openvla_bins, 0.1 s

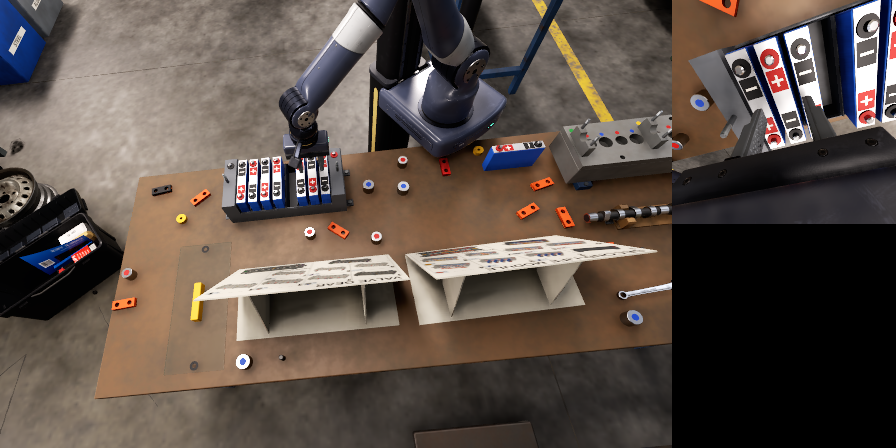R -69 -159 950, 6 43 90, -100 10 2, 46. Base. Camera 1756, -7 -44 -90

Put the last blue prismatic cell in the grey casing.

134 121 114 128 129 131 107 128 128 128
